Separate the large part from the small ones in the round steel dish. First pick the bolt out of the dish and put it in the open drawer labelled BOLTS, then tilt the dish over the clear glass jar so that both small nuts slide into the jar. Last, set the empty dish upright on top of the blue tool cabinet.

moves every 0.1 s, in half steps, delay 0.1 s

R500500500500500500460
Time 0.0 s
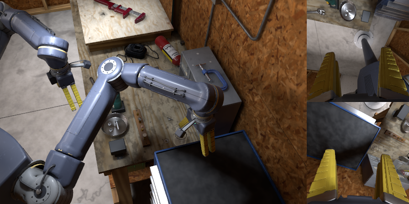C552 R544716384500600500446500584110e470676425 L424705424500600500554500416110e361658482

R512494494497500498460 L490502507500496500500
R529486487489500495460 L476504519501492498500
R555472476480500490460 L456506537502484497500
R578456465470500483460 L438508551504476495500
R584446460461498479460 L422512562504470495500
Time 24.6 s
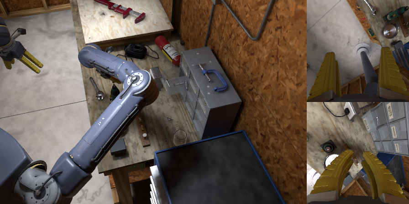C552 R467747482552583519583455468024e494676410 L365714472509598515597495477110e280676488

R407542437476470499500
R409546438477470498500
R414554442477472498500
R419566445478474499500
R430576451480476500500
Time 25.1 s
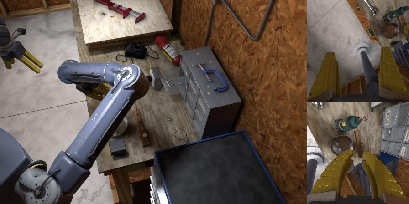C552 R442760465550585515586449503024e482678420 L365714472509598515597495477110e280676488

R446590463484480498500
R461602472488486499500
R479612485493492500500
R495614494e501604513
R504610501499498502500
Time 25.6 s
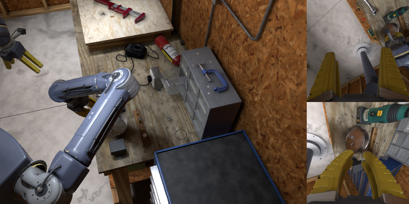C552 R432782458549586512584449520024e476693427 L365714472509598515597495477110e280676488

R507600500
R506576502
R504552501
R502526501
hold
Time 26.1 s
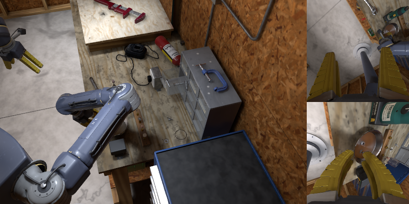C552 R433806458549587511584450521024e477715427 L365714472509598515597495477110e280676488

hold
hold
R507516500
R512534501
R515544503
R514540505
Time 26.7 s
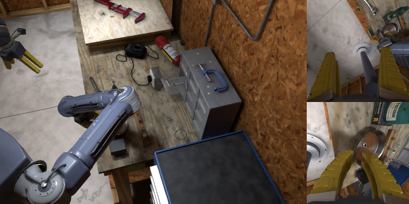C552 R434809458549587512584450521024e478718427 L365714472509598515597495477110e280676488

R512534504
R509528502
R504516501
hold
hold
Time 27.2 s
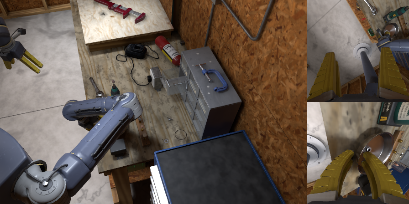C552 R437818459549587512584450521024e479724425 L365714472509598515597495477110e280676488

R500500500502500501476
hold
R500500500500500500500
hold
hold
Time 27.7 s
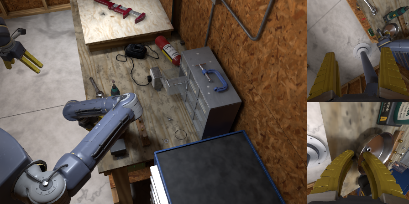C552 R437818459548587512584450521013e479724425 L365714472509598515597495477110e280676488

hold
hold
hold
hold
hold
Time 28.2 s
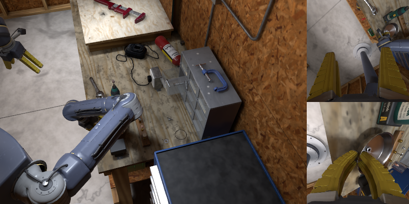C552 R437817459548587512584450521003e479724425 L365714472509598515597495477110e280676488

R502494501500500493500
R502488501503500485500
R500480500507500478500
R500476500506500475500
R500466500507504473500e443464530
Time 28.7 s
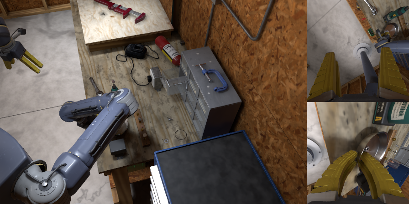C552 R437815459557581515578441519003e474721428 L365714472509598515597495477110e280676488

R503454500508510476500e445452527
R505432496509520484500
R510412497512530494500
R514404498513538499500
R518408496513540499500
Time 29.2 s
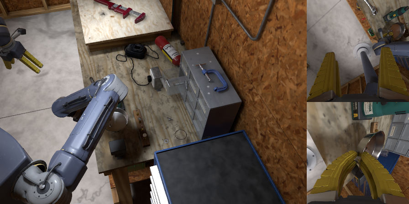C552 R439799458569572510572431501004e464706434 L365714472509598515597495477110e280676488

R527418497514540498500
R538428498514538498500
R553444502513538499500e528448479
R566458504513538499500
R581474505513538499500
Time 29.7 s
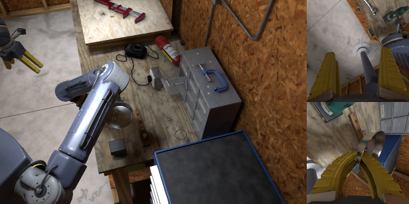C552 R450781458569573493567434465004e469685429 L365714472509598515597495477110e280676488

R590482506513538499500
R594488507513538499500
R594490507514536498500
R595492505512536497500
R595494505514536498500
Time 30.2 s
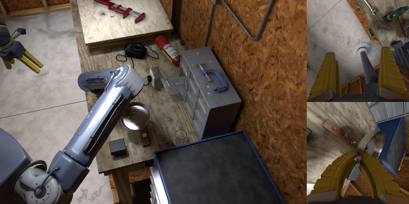C552 R474778460563574479550440438004e483682420 L365714472509598515597495477110e280676488

R596492508513538499500e559520464
R596492508513538499500e563532462
R597494507513538499500
R597494507514536498500
R596490508514536498500e540522470
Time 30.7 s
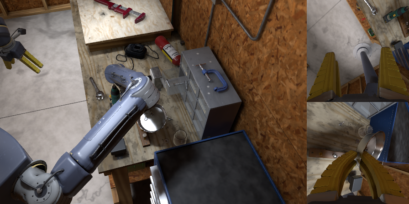C552 R499776462554578468525449418004e497688411 L365714472509598515597495477110e280676488

R596492508513536499500e540532470
R597494507513536499500
R594492507513536499500
R594492507514536498500
R593492509514536498500
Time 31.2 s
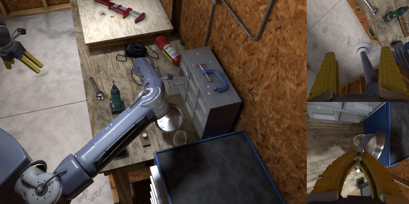C552 R524775463541583462496460409004e504695406 L365714472509598515597495477110e280676488

R587494507518532493500
R575496503523526489500
R550500500527516480500
R527502497529506474500
R511504495529498471500
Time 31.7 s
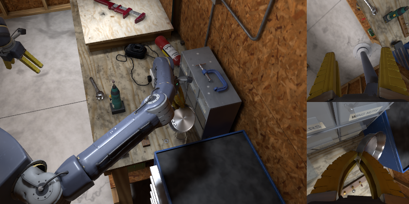C552 R541775464541586469474479406004e508697402 L365714472509598515597495477110e280676488

R508504493529496471500
R506504492527496473500e534500453
R503500492527494473500
R504500491527494473500
R503496492529492474500
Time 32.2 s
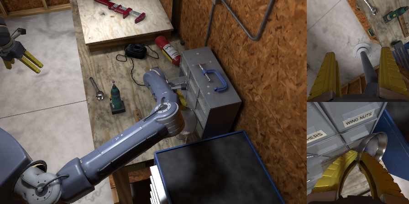C552 R543775462565576495477513403003e518694388 L365714472509598515597495477110e280676488

R504498491528492476500e524514463
R504498491524492478500e524528463
R503498492519494481500e517526473
R502496497512496487500
R501498498506498492500
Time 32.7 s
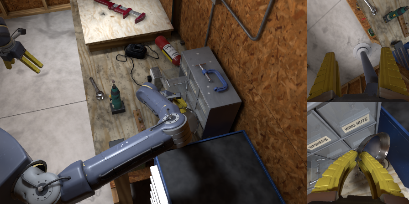C552 R543775460577563513487535407003e523698380 L365714472509598515597495477110e280676488

hold
hold
hold
R501500498499502494500
R504500498499504487500
R506502495499506477500e491524518
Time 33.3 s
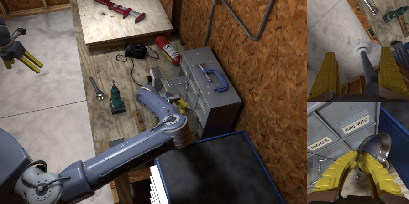C552 R544775460579560513488537408003e522699381 L365714472509598515597495477110e280676488

R508500493499508472500e492538521
R506504492498510466500e486542529
R504502495497510463500e482544534
R499504494497508463500e483550530
R494502495498504466500e484544525
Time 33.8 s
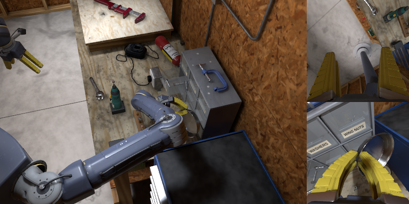C552 R545776458591540507491538408002e520707386 L365714472509598515597495477110e280676488

R489502495501498471500
R488500496506494475500
R488498493509490477500
R489498492508488479500
R488496493508488479500
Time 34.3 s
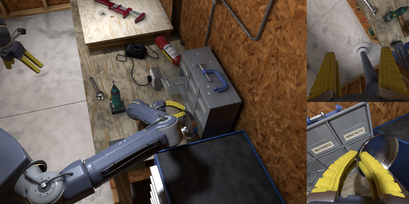C552 R543776457598516510502543410002e518715390 L365714472509598515597495477110e280676488

R488498493508488479500
R486498495509488477500e505534486
R488498493509488477500e508548476
R490498493507490480500e507548473
R491498496505490484500e507538478
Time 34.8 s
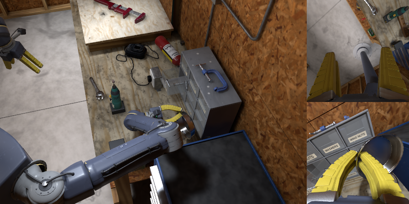C552 R539776455597495522522549415002e519725386 L365714472509598515597495477110e280676488

R494498498503494490500e502522487
Re501508496
hold
hold
hold
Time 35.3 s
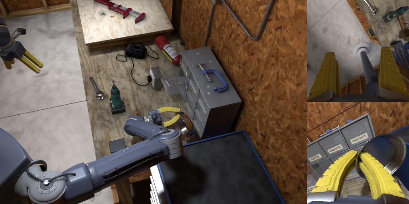C552 R538776455596489526528549417002e519728384 L365714472509598515597495477110e280676488

R503498502498502503500
R508496503493506510500
R514496505489512519500
R517496507487516525500
R519494511486518529500
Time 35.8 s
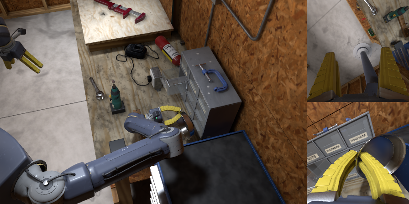C552 R540775455598499520518547414002e519723385 L365714472509598515597495477110e280676488

R520494510484518533500e498454513
R518494509482518531500
R518492509482518531500
R516490509482516531500
R511484508481516533500
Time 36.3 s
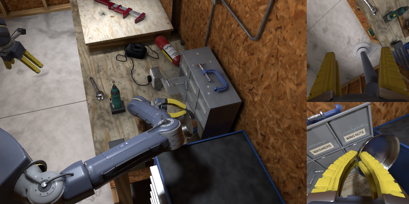C552 R545774458596528502492536407002e519714388 L365714472509598515597495477110e280676488

R504478505479514532500
R499472504479514532500
R496470502477512531500
R496468502477512531500
R496468499477512531500
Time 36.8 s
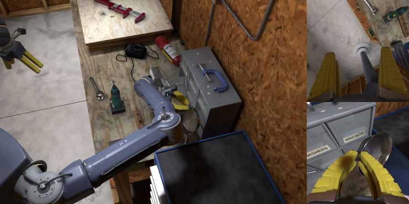C552 R546769459585551486474516405002e518708390 L365714472509598515597495477110e280676488

R495470494477510531500
R493474480476506529500
R490480466475504531500
R490484450475500531500
R487488436475496531500
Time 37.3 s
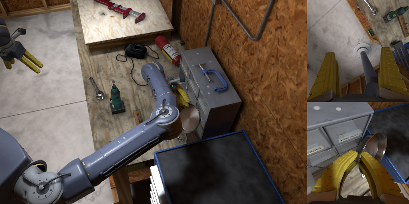C552 R544762455566568468467488406003e517701391 L365714472509598515597495477110e280676488

R486496421476490529500
R485500409476488529500
R482504403476486529500
R483504401476486529500
R483504398475486531500
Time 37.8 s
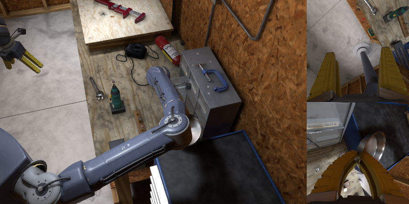C552 R540761433549577458485460409003e526695373 L365714472509598515597495477110e280676488

R484504397475486531500
R483506398476486529500e521480428
R482508403476484529500e517486433
R484518414476484529500e514500443
R486532428476486529500e511516458
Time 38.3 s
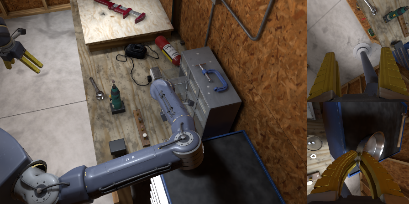C552 R536763410536579450508444418003e531692358 L365714472509598515597495477110e280676488

R492548454478488526500e505520486
R495558479482488521500e501526508
R499554494488492513500e500530517
R498542499494496508500e500528510
R500532500498498503500e502524504
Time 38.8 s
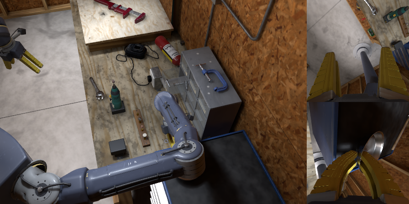C552 R534776399525576441530435430004e532700355 L365714472509598515597495477110e280676488

R500530500499498502510e500520503
R500520500500500500509
hold
hold
hold
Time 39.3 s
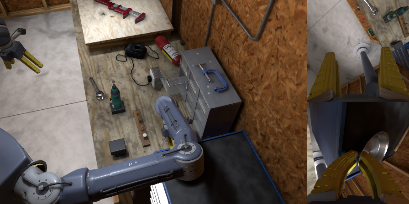C552 R534781399525577441531436430003e532703355 L365714472509598515597495477110e280676488

hold
hold
hold
R498482506
R495460514500500500533
R487442528
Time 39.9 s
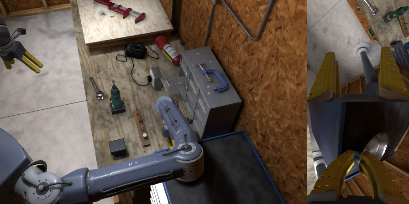C552 R534778400525577441531436430017e532700356 L365714472509598515597495477110e280676488

R480436540
R476432557
R473436564
R477450555
R484466535
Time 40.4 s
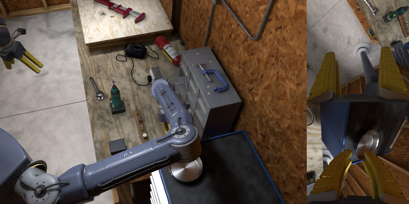C552 R529764411525577441531436430041e528689366 L365714472509598515597495477110e280676488

R493484517
hold
R499500502
hold
hold
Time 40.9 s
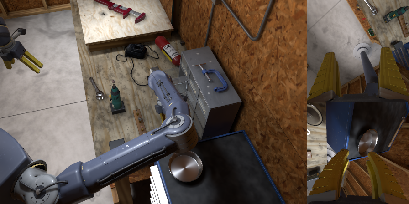C552 R527759416525577441531436430051e525685370 L365714472509598515597495477110e280676488

hold
hold
hold
hold
hold
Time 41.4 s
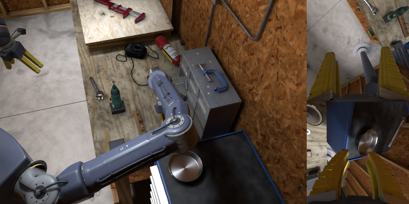C552 R527759416525577441531436430051e525685371 L365714472509598515597495477110e280676488

hold
hold
hold
hold
hold
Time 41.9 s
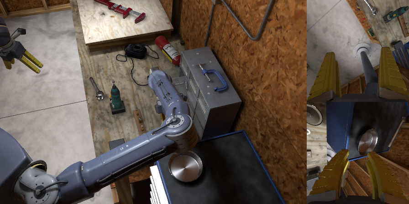C552 R527759416525577441531436430051e525685371 L365714472509598515597495477110e280676488

done
